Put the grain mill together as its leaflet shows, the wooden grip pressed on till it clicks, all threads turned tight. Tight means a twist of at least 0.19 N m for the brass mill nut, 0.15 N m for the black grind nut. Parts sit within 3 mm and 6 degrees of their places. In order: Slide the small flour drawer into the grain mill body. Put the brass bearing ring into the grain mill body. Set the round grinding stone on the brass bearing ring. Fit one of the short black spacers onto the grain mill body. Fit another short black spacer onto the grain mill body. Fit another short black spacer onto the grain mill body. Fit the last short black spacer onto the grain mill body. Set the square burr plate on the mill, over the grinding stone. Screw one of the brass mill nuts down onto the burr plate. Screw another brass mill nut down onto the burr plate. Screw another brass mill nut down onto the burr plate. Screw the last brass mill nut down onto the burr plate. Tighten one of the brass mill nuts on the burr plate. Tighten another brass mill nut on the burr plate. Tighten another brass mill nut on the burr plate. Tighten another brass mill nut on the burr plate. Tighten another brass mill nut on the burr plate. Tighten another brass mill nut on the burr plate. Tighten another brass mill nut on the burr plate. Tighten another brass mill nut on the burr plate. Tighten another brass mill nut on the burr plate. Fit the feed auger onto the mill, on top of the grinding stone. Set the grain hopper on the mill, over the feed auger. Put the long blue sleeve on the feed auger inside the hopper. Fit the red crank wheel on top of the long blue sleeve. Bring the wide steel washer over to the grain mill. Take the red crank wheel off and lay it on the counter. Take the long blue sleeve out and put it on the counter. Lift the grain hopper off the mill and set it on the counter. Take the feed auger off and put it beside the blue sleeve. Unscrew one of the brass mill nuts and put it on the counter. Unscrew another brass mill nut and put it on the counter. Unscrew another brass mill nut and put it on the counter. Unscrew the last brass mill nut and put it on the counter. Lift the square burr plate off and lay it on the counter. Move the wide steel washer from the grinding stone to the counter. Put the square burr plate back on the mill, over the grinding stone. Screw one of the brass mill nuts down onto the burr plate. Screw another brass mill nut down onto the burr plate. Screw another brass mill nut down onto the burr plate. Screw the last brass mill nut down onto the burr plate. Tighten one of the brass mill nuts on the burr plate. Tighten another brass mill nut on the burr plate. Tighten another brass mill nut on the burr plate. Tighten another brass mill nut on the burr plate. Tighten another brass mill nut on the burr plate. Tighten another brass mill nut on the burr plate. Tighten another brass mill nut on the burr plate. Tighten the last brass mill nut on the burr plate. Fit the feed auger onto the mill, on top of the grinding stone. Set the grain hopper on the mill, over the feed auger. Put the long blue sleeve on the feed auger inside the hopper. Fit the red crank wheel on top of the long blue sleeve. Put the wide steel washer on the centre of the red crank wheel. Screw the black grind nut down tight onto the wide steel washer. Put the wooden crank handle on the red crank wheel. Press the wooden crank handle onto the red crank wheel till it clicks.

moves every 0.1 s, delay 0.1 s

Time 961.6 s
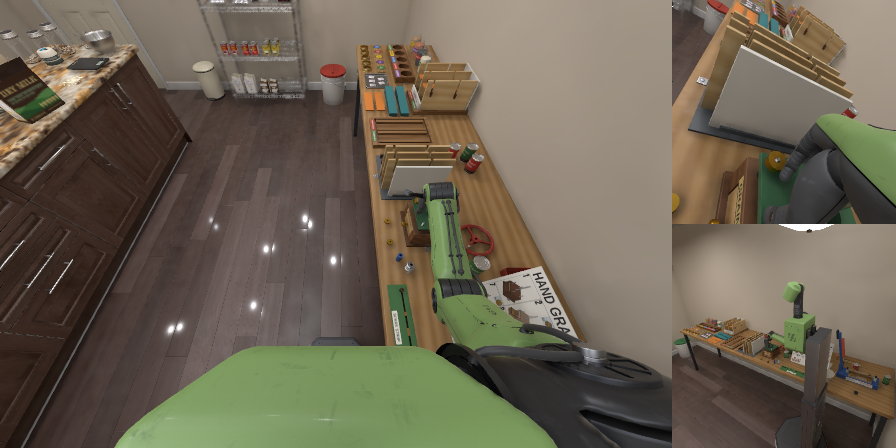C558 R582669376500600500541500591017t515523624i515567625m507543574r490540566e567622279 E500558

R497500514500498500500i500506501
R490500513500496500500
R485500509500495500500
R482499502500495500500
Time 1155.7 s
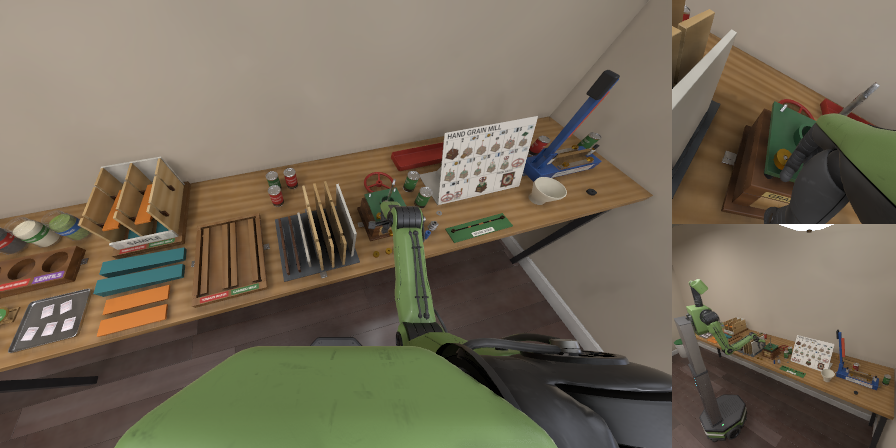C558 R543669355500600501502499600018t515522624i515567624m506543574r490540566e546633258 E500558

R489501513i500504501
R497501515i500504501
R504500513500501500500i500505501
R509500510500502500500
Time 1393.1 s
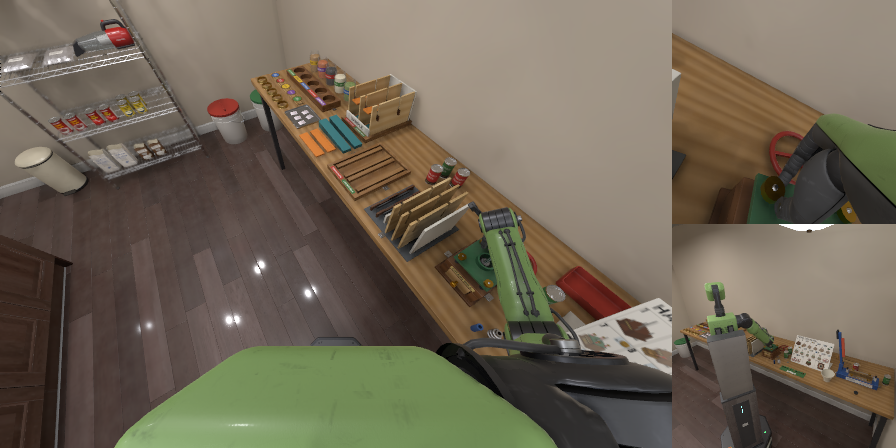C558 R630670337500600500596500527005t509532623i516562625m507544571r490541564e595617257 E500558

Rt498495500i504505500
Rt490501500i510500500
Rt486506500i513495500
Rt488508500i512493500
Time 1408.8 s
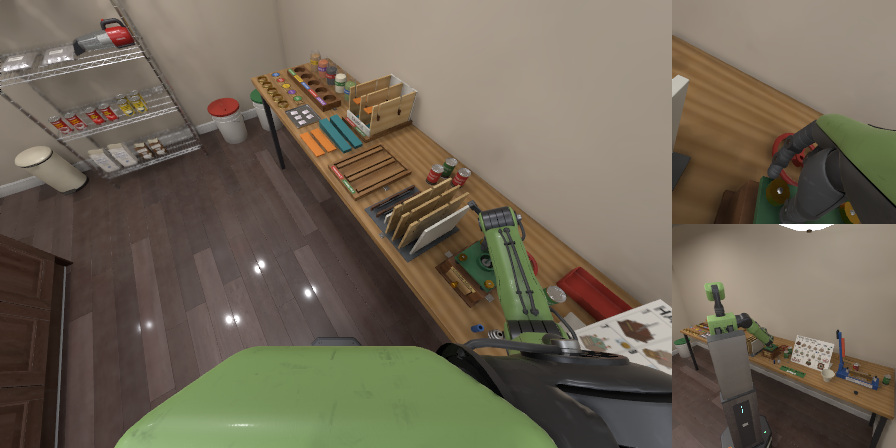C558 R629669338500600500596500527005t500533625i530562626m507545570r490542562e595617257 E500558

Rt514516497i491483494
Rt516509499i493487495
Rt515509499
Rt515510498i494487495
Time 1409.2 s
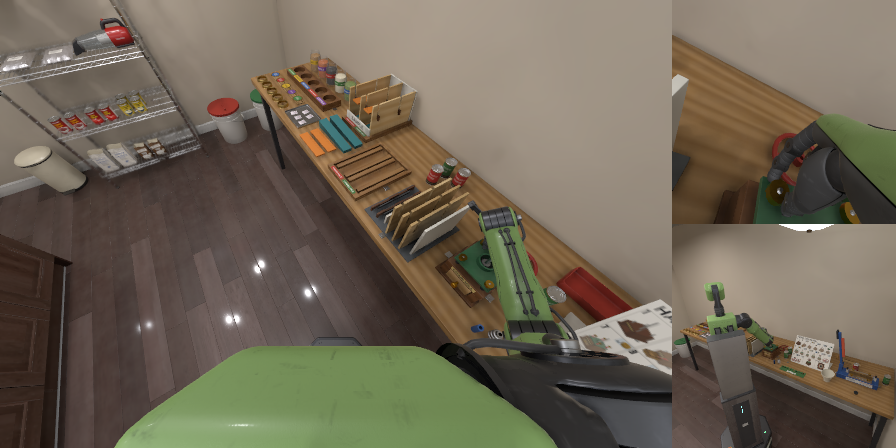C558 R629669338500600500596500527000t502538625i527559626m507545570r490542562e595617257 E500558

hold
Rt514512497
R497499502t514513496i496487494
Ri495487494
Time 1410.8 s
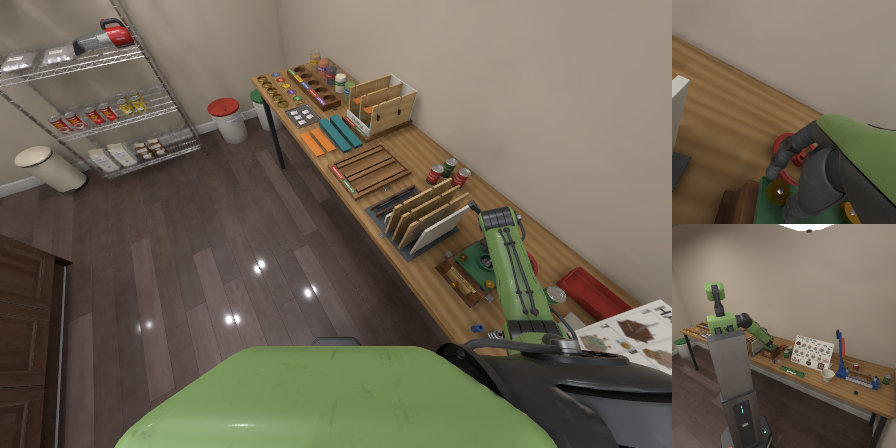C558 R629669338500600500596500527000t500536625i530558625m507545570r490542562e595617257 E500558

Rt516510499i493488496
hold
Ri495488495
hold
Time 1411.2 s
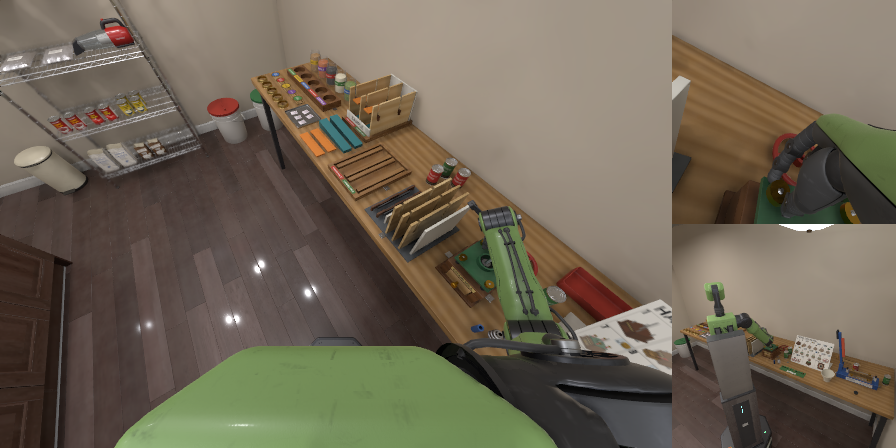C558 R629669338500600500596500527000t502537625i527558626m507545570r490542562e595617257 E500558

Rt515511498
hold
Ri495487495
Rt514511498
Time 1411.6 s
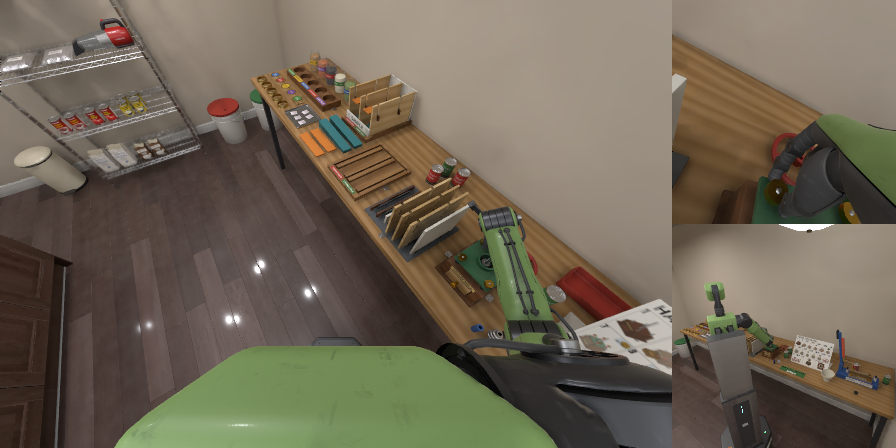C558 R629669338500600500596500527001t504536625i527559626m507545570r490542562e595617257 E500558

hold
Rt510515497i496485494
Rt504507499i498493497
Rt498498500i502501499
Rt497495500i503504500
Rt501493500i500505500
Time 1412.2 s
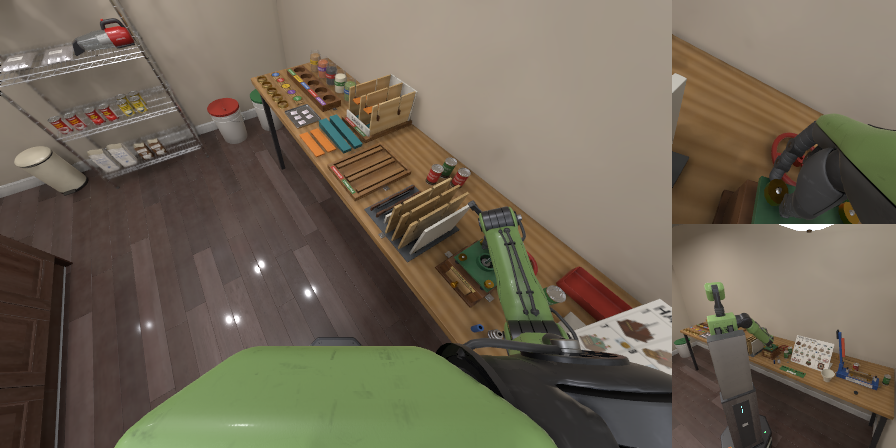C558 R629669338500600500596500527002t502536624i527561625m507545570r490542562e595617257 E500558

Rt506493500i495506500
Rt510494500i490505500
Rt510496500i490503500
Rt499501500i501499500m500500501r500500501
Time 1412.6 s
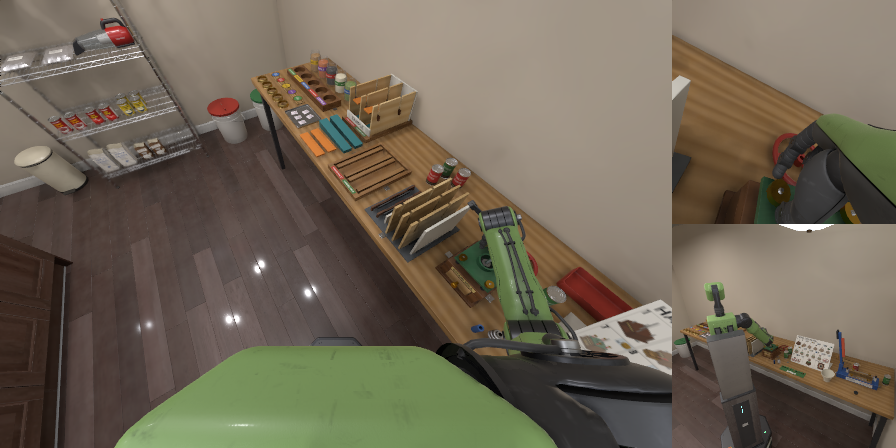C558 R629669338500600500596500527012t507529625i522567626m507545570r490542562e595617257 E500558

Rt501499500i499500500m500499503r500499503
Rt504498500i497500500m499499504r500498504
Rt506506500i495499500
Ri497496500
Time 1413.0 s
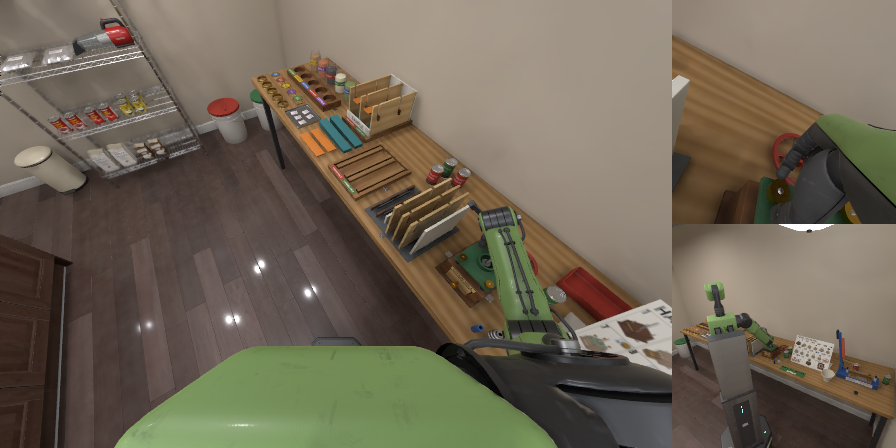C558 R629669338500600500596500527014t511527625i518568626m507544573r490541564e595617257 E500558

Rt501503500i499495500
Rt501500499i500494500
Rt501507498i500496499
Rt501514497i501490497m500500498r500501498
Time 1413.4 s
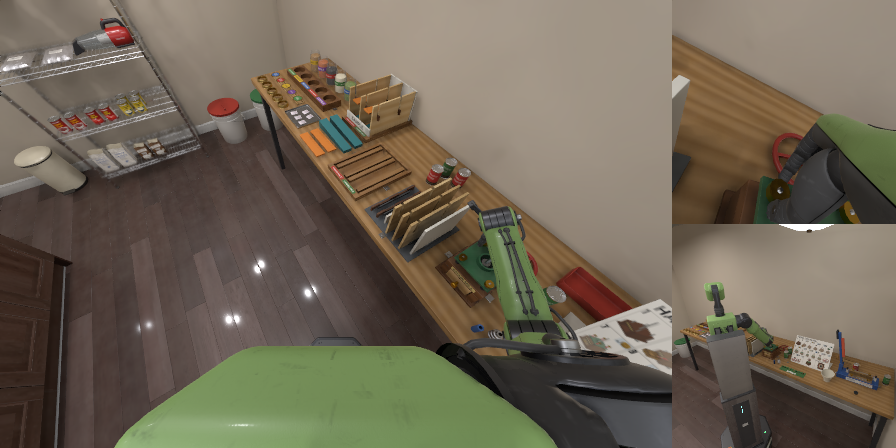C558 R629669338500600500596500527011t514528625i515565626m506544574r490540566e595617257 E500558

Rt502521494i502485494m500500497r500500497
Rt503522493i503484494r500500497
Rm500500497r500500497
Rm500500497r500500497
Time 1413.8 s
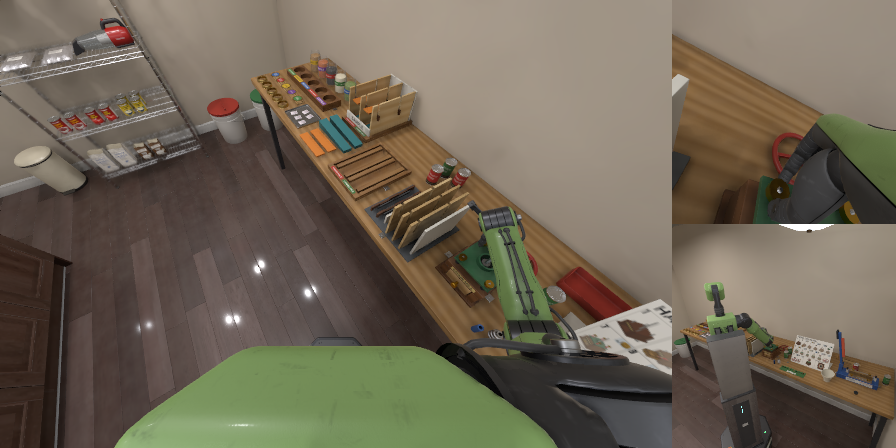C558 R629669338500600500596500527008t514531625i515564625m506544571r490540563e595617257 E500558

Rt502519494m500500497r500500497
Rm500500497r500501497
hold
Rm500500497r500501497
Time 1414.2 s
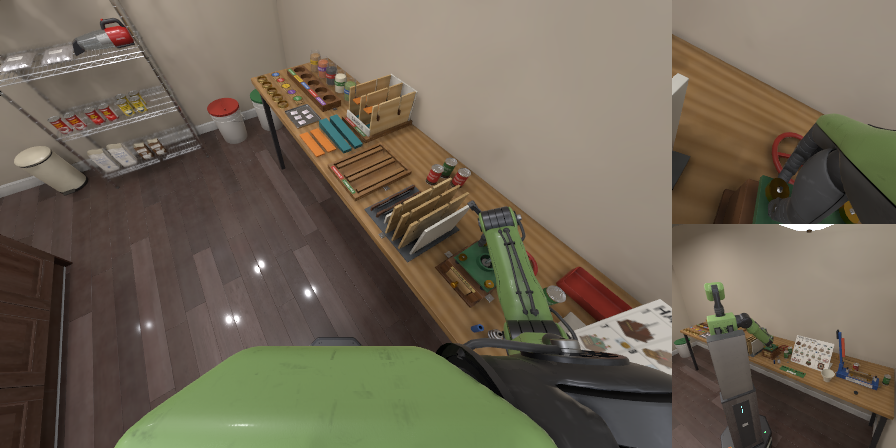C558 R629669338500600500596500527008t514531625i516564625m506544568r490541559e595617257 E500558

hold
Rt503519494m500500497r500501498
hold
hold
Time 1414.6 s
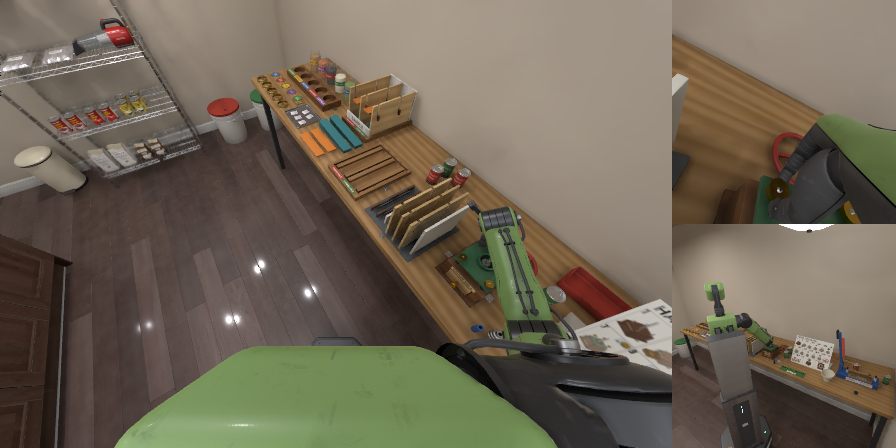C558 R629669338500600500596500527008t514531625i516564625m506544564r490542556e595617257 E500558

Rm500501499r500501500
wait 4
Rt501511497i501490497m500500501r500500501
Rt500497500i500503500m500500502r500499502
Rt499495500i502505500m500500503
Rt494497500i506503500m500500503r500499502
Rt489502500i511498500r500500502
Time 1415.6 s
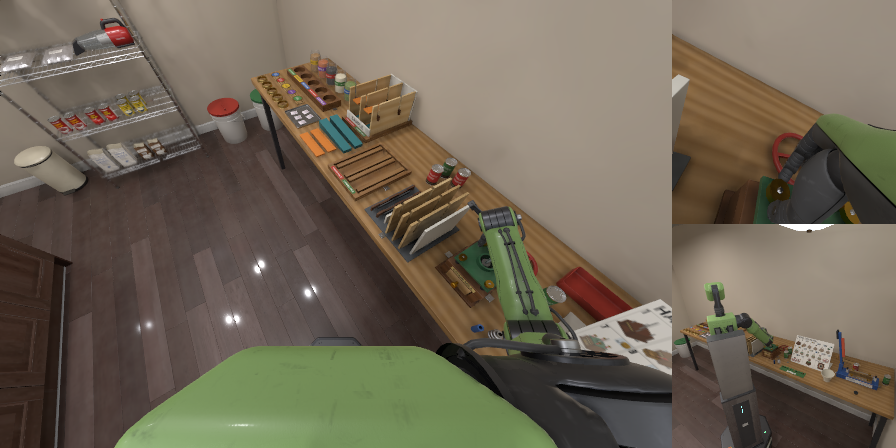C558 R629669338500600500596500527014t513527625i517567625m506545565r490542558e595617257 E500558

Rt486507500i513494500m500500502r500500502
Rt490509500i509492500r500500502
Rt499511500i501491499m500500502
Rt509514499i494486497
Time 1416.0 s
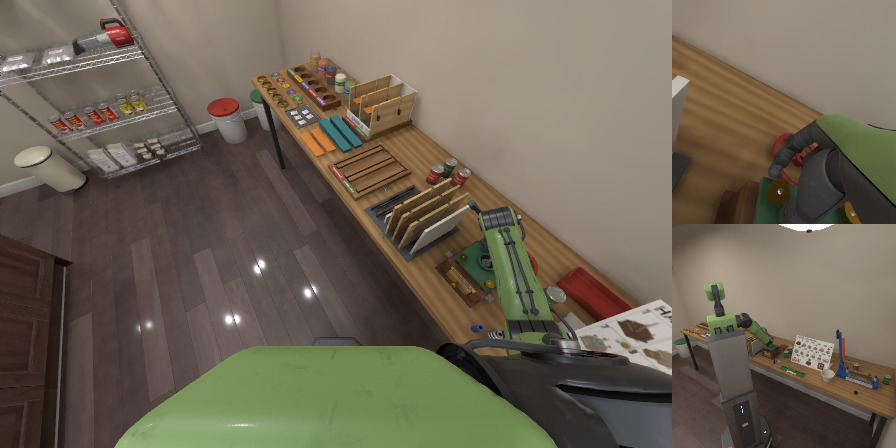C558 R629669338500600500596500527007t499532625i530562625m506545567r490542560e595617257 E500558

Rt515516497i492484494r500500501
Rt516510499i493488496
Ri494488495
Rt516510498i494488495
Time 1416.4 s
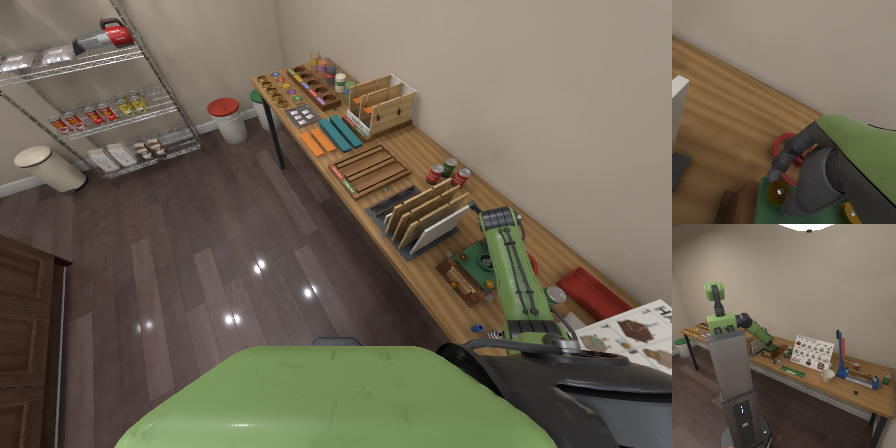C558 R629669338500600500596500527000t501538624i528558625m506545569r490542561e595617257 E500558

Rt516511497i494487494m500500501
Rt515512495i494486493
Rt515513495i495486493
Rt515514495i496485494
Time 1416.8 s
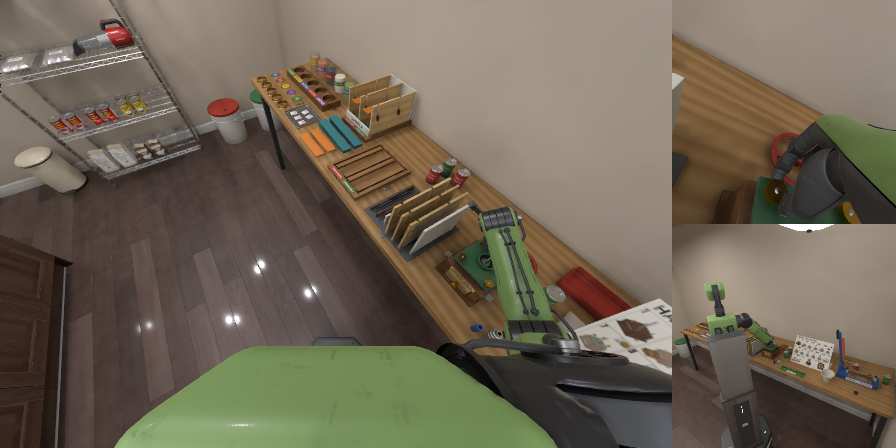C558 R629669338500600500596500527001t505536624i523560625m506545569r490542561e595617257 E500558

Rt515514495i497485494r500500501
hold
Rt509494501i497504500
Rt507490502i498508501
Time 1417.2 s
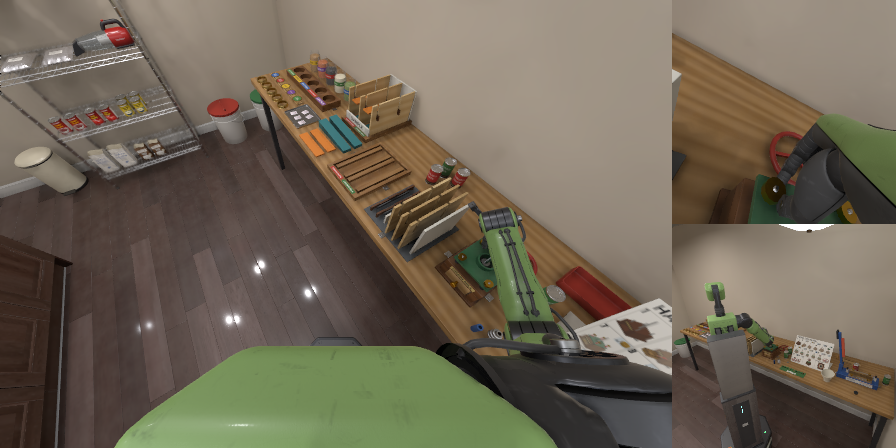C558 R630670337500600499596500527000t508537623i517560624m506545570r490542562e595617257 E500558

Rt506489502i498509501
Rt502495501i503505501
Rt491501500i509500500
Rt486505500i514495500
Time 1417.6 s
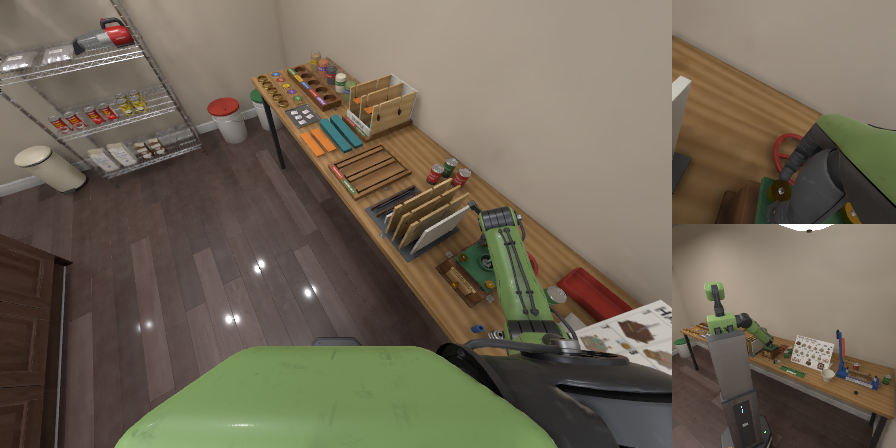C558 R629669338500600500596500527015t514526625i516568625m506545570r490542562e595617256 E500558

Rt486508500i512492500
R500500499t495509499i505491499
Rt506513499i497488497
R499500500t513516498i492484495
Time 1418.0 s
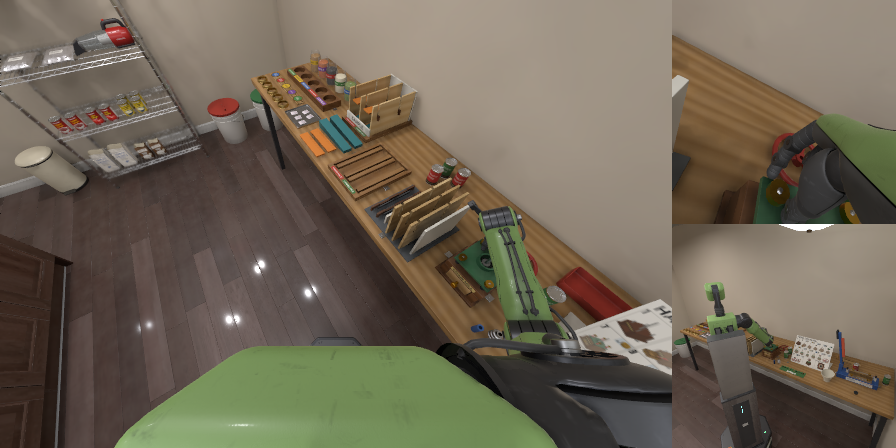C558 R629669338500600500596500527005t499533625i530561625m506545570r490542562e595617257 E500558

Rt516510499
Ri493488496
Rt515509498i493487494
Rt515511497
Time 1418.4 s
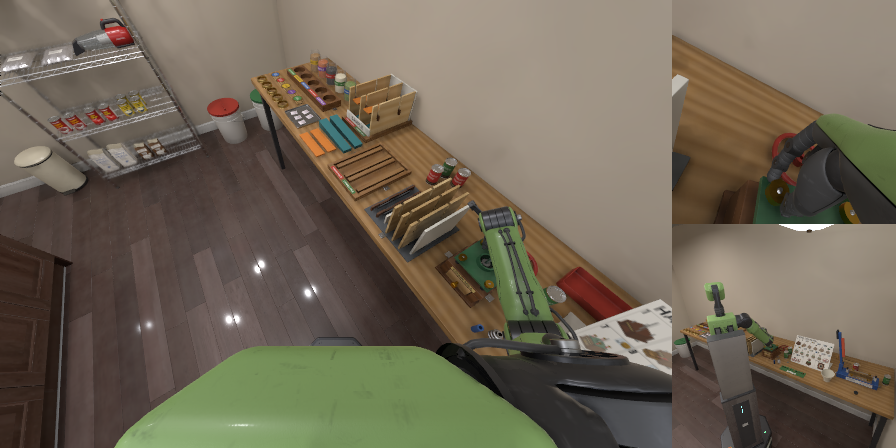C558 R629669338500600500596500527000t504537625i527560626m506545570r490542562e595617257 E500558

Rt514512496i494486493
R498499502t514513495
Ri495485494
Rt515514495
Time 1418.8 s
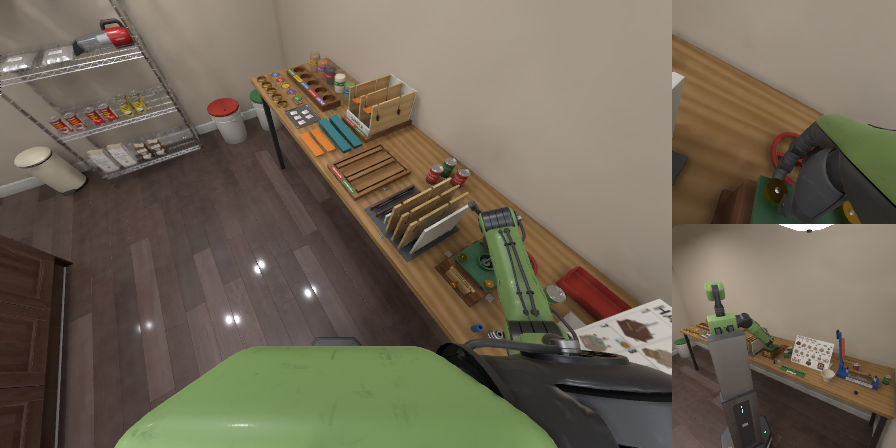C558 R629669338500600500596500527001t505537624i522561625m506545570r490542562e595617257 E500558

Ri498484494
Rt509494501i497503500
Rt507491502i498506501
Rt507489502i499508501
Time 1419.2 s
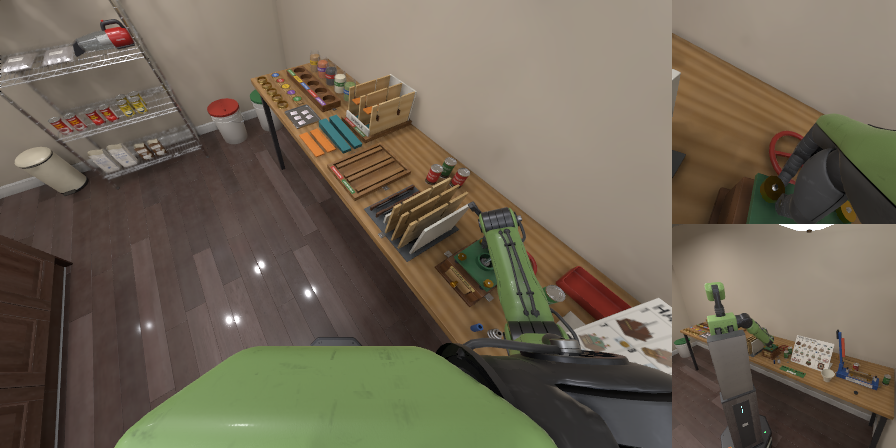C558 R630670337500600499596500527001t509536623i516560625m506545570r490542562e595617257 E500558

Rt503495500i501506500
Rt494499500i507502500
Rt487504500i512497500
Rt486507500i514493500
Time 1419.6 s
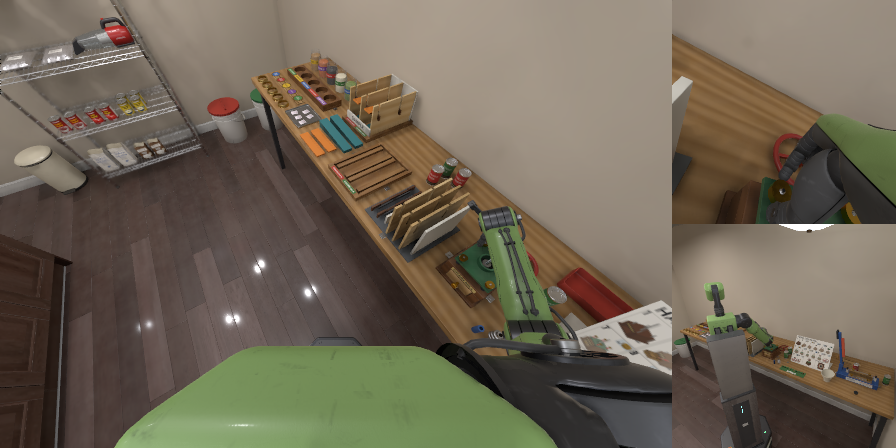C558 R629669338500600500596500527015t510527625i520568625m506545570r490542562e595617257 E500558

R500500499t491509499i509492499
R500500500t501511499i500489498
Rt510515499i493485496
Rt514516498i491483495
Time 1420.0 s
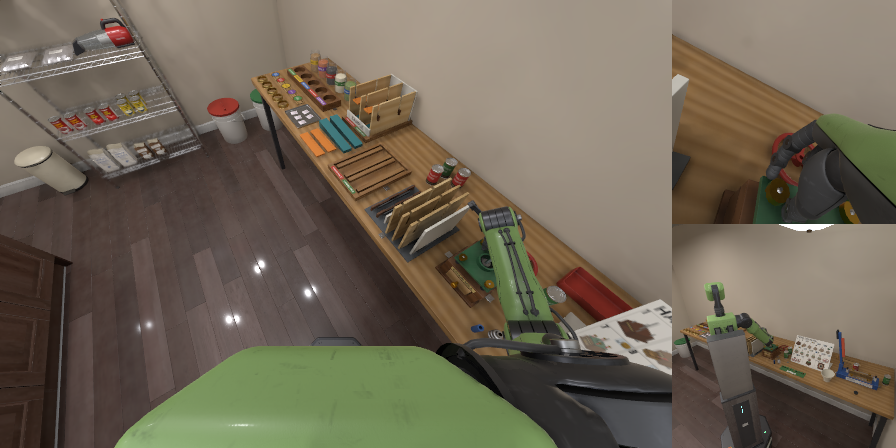C558 R629669338500600500596500527002t500536624i530559625m506545570r490542562e595617257 E500558

Rt515510499i493488496
hold
Rt515510498
Rt515511497i495487494
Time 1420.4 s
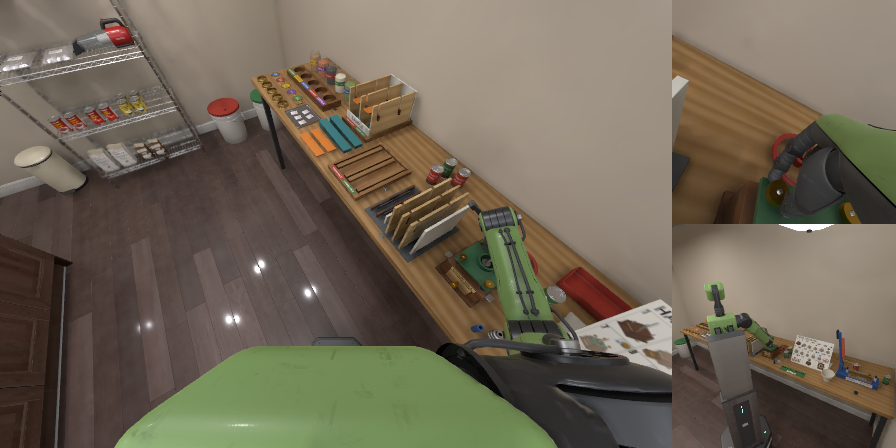C558 R630669338500600500596500527000t503537625i526559626m506545570r490542562e595617257 E500558

Ri495487494
R498500502t514512496i495486494
Rt513513496i495486494
hold
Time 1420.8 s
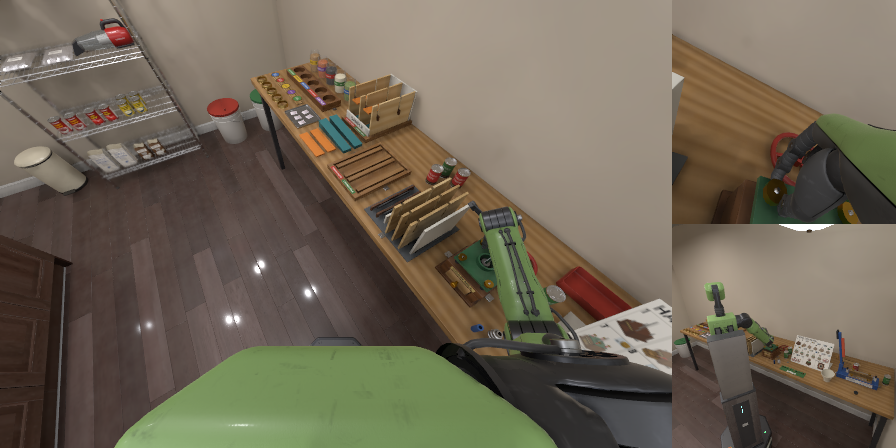C558 R630669338500600500596500527001t505536624i523560625m506545570r490542562e595617257 E500558

Ri497486494
Rt503495501i500503500
Rt502492501i502506500
hold
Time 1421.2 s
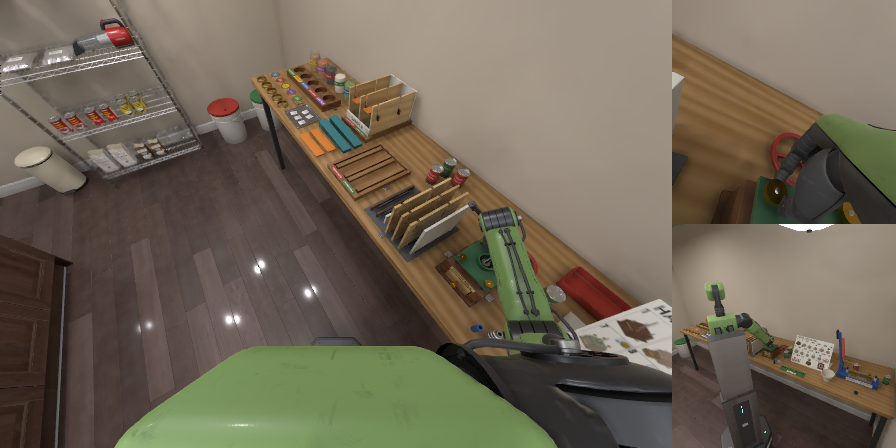C558 R630669338500600500596500527003t505535624i520562625m506545570r490542562e595617257 E500558

Rt499497500i504502500
Rt494502500i506498500
Rt492505500i508495500
Rt493506500i507495500
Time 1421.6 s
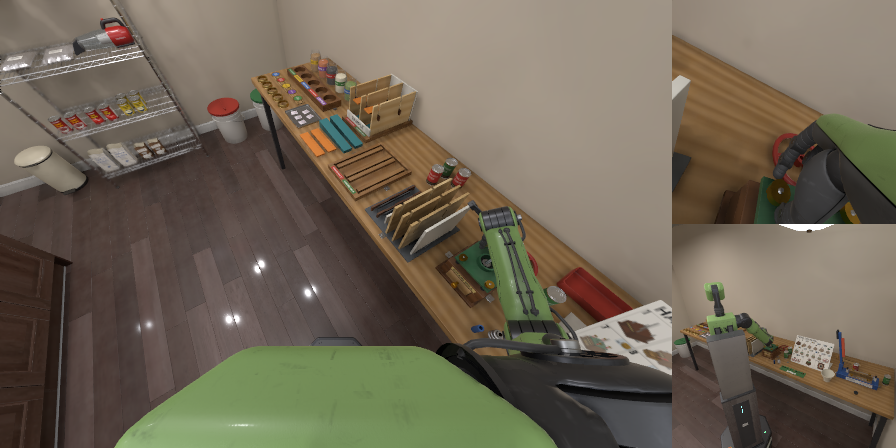C558 R629669338500600500596500527010t503530625i526565625m506545570r490542562e595617257 E500558

Rt500508500i501493499
Rt509513499i495488497
Rt514516498i491484495
Rt516510499i493487496
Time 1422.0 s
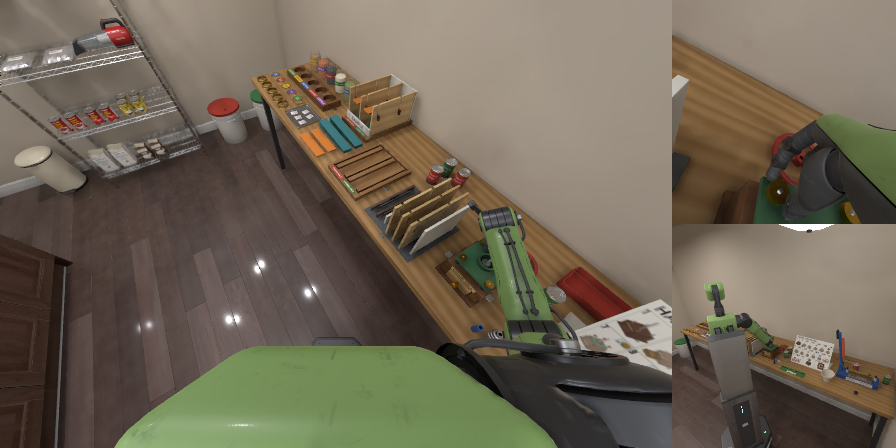C558 R629669338500600500596500527000t501538625i529558625m506545570r490542562e595617257 E500558

Ri494488496
Rt515509499
hold
Rt513510498i496487495
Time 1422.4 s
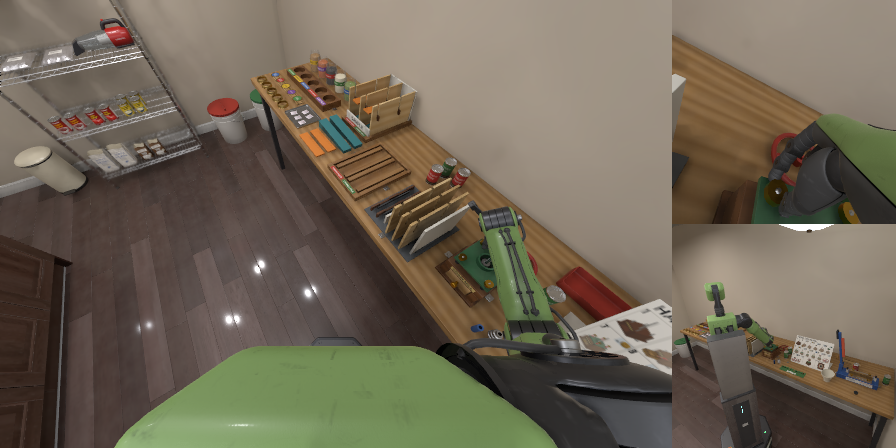C558 R629669338500600500596500527001t504537625i526559626m506545570r490542562e595617257 E500558

hold
Ri495487495
Ri495487494
Rt513511497
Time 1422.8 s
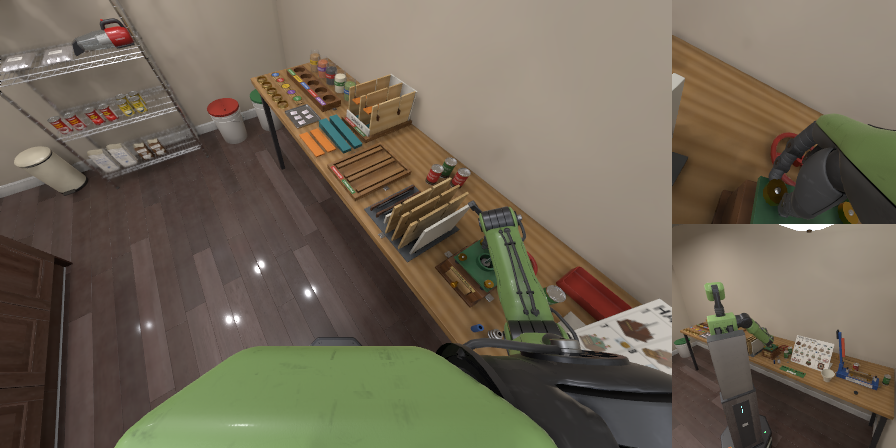C558 R630669338500600500596500527001t505536625i526560626m506545570r490542562e595617257 E500558

Rt510514496i497485493
Rt505507499i499492497
Rt498497500i502501499
Rt497494500i503504500
Rt500493500i501505500
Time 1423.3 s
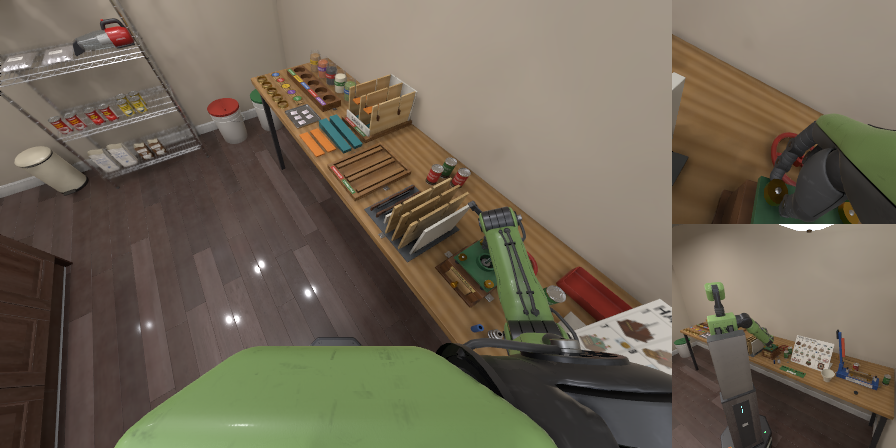C558 R630669338500600500596500527001t503536624i525560625m506545570r490542562e595617257 E500558

Rt505493500i496506500
Rt509494500i491505500
Rt510496500i490503500
Rt499501500i501499500
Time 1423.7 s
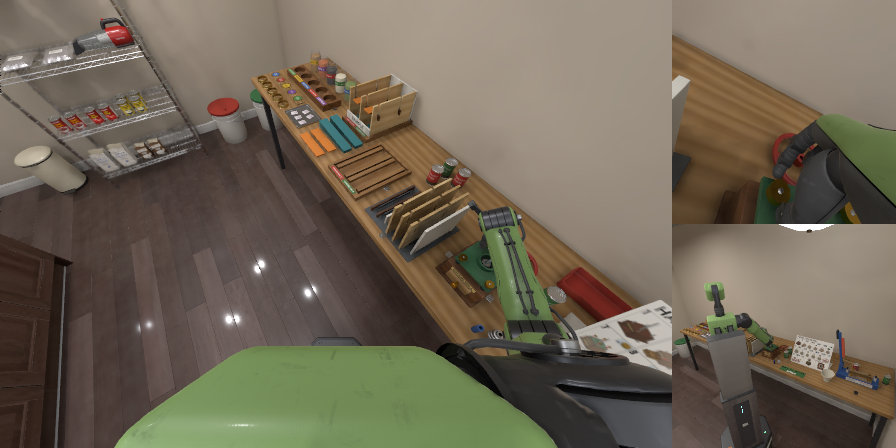C558 R629669338500600500596500527013t507528624i522567625m506545570r490542562e595617257 E500558

Rt501500500i499500500m500499503r500499503
Rt504499500i497500500m500499504r500498504
Rt506504500i494502500m500499504
Rt504506500i497498500
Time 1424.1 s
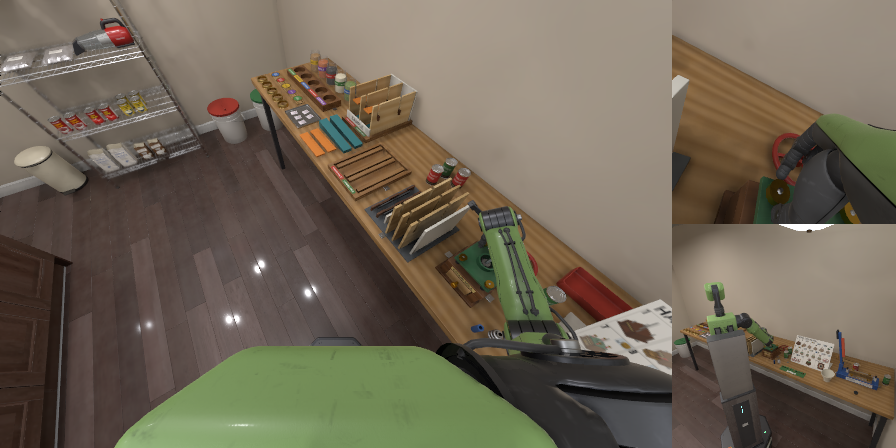C558 R629669338500600500596500527014t513527624i517568625m506544573r490540566e595617257 E500558

Rt501505500i499497500
Rt501499500i500496500
Ri500496500
Ri500496500
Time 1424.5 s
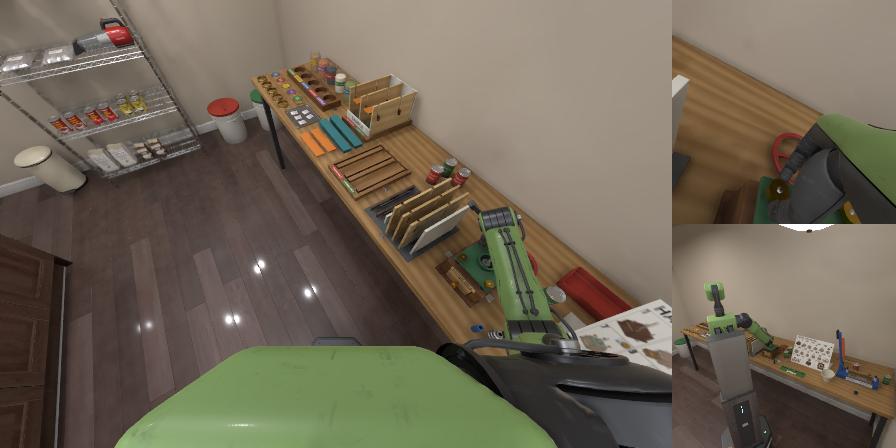C558 R629669338500600500596500527011t514529625i515566625m506543574r490540566e595617257 E500558

Rt501507498i500498499r500500499
Rt501512497i501495498m500500497r500500497
hold
Rt501510498i501495499m500500497r500500497
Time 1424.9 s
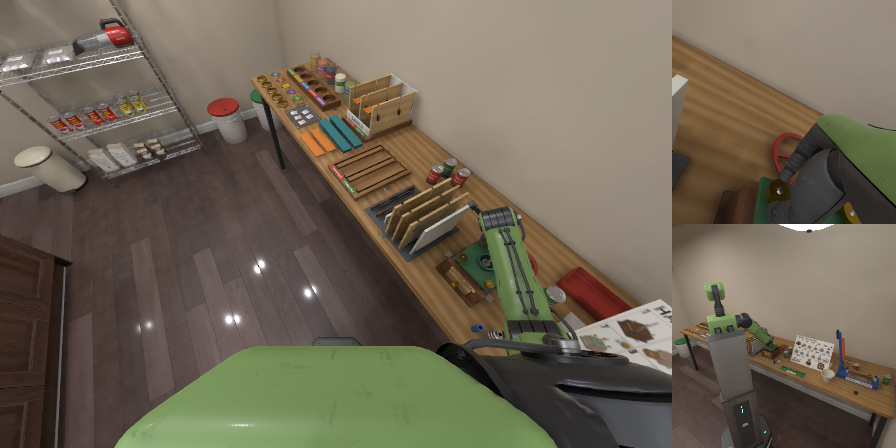C558 R629669338500600500596500527010t514529624i515564625m506544574r490540565e595617257 E500558

Ri500494499m500500497r500500497
Rt502510498i501493498m500500497
Rt502512497i501491498m500500497r500500497
Rt502514496i502489497m500500497r500501497
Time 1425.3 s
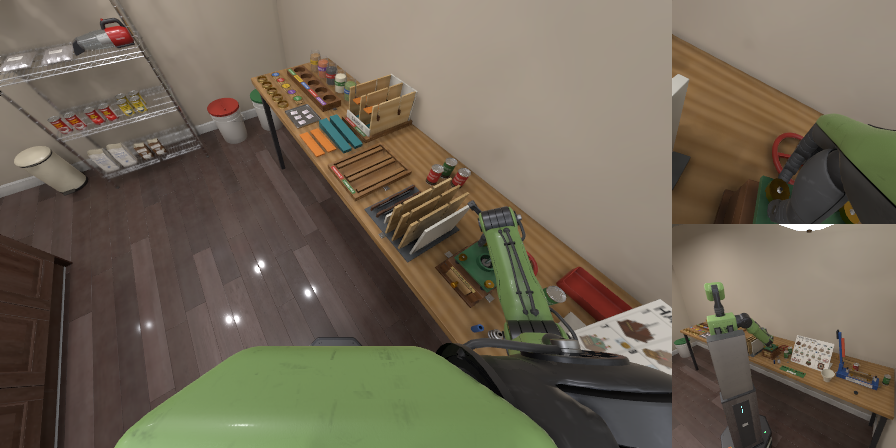C558 R629669338500600500596500527009t514530624i515564625m506544569r490540561e595617257 E500558

Rt502516495i502488496m500500497
Rt502517495i502487496m500500497r500501498
Rt502518494i502486495m500500497r500501498
hold
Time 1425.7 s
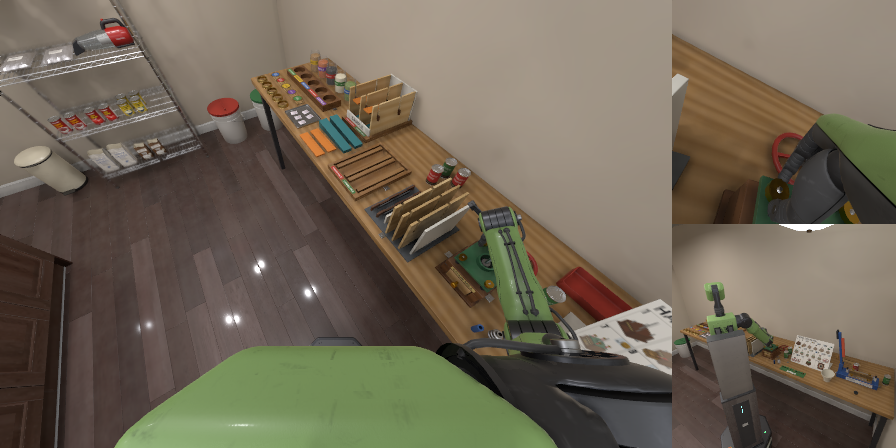C558 R629669338500600500596500527009t514530624i516564625m507544566r490541558e595617257 E500558

Rm500501498r500501498
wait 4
Rt502512496i502488496m500500501r500500501
Rt500498500i500502500m500500502r500499502
Rt499495500i501505500m500500503
Rt494497500i505504500r500499502
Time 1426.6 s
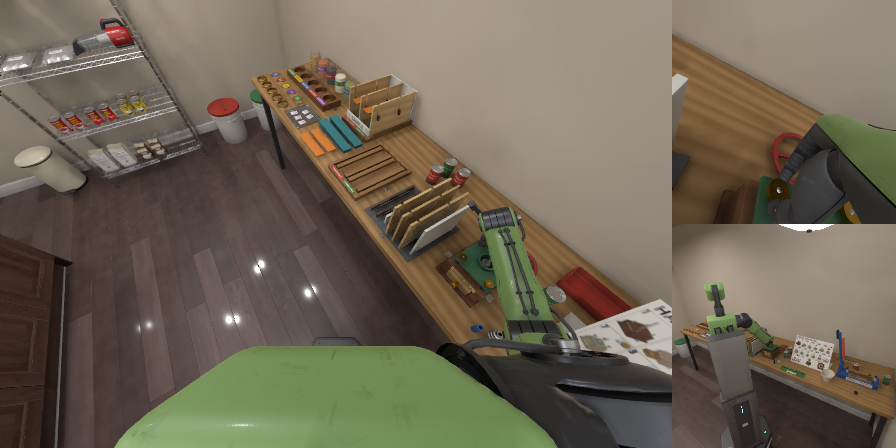C558 R629669338500600500596500527011t514528624i516565625m507545564r490542557e595617257 E500558

Rt489502500i511499500m500500502r500500502
Rt486506500i513494500m500500502r500500502
Rt490509500i510492500r500500502
Rt498510500i502491499m500500502
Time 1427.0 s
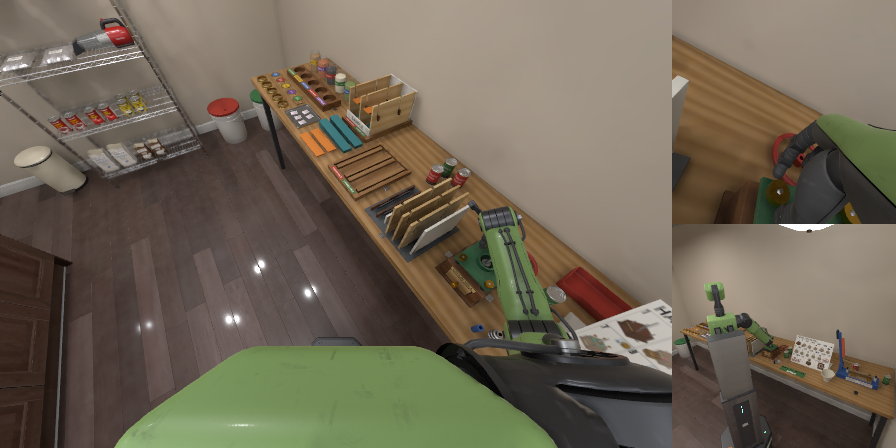C558 R629669338500600500596500527009t501530624i529564625m506545567r490541559e595617257 E500558

Rt509514499i495487497r500500501
Rt514516497i492484494r500500501
Rt515509499i493488496
Rt515509498i493488495
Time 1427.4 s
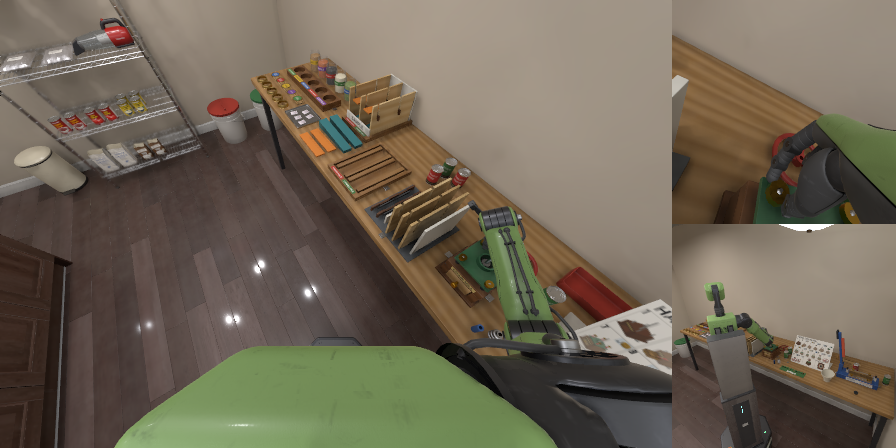C558 R629669338500600500596500527000t502538624i529557624m506545568r490541561e595617257 E500558

Rm500500501
Rt515511497i493487494
Rt516512496
Rt515513495i494486493r500500501
